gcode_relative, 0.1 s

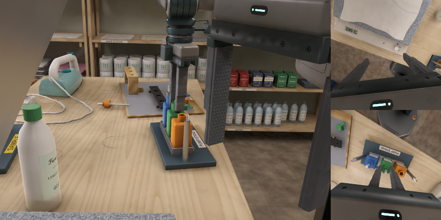R 503 90 984, 0 0 -100, -35 94 0, 29. L 443 599 1110, 0 0 -100, 50 -86 0, 128. Base. Camera 545 895 1278, -1 -93 -36, -100 0 3

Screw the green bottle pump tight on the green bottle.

T1 G91 G1 X-0.1 Y0.0 Z0.0 A-0.1 B-0.4 C-11.9 S19.1
